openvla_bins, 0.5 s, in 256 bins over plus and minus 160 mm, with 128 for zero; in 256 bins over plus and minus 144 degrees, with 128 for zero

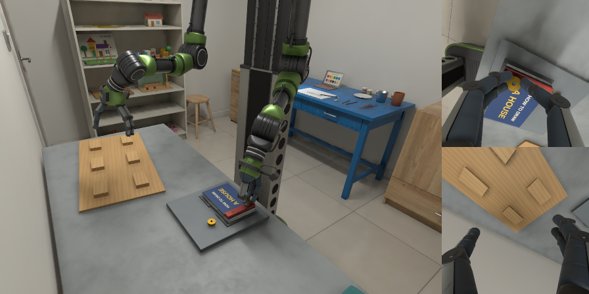R -388 -67 951, -12 95 30, 96 18 -20, 122, tips 0 -70 146, 12 69 147, -12 69 147. L 89 167 852, -3 89 46, -59 36 -73, 15, tips 0 16 145, 12 -13 146, -12 -18 147. Base. Camera 611, 2 -89 -46

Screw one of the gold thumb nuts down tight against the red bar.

128 128 128 128 128 128 246 128 128 128 128 128 128 128 128 128 128 125 127 128 128 128 1 128 128 128 128 128 128 128 128 128 128 128 128
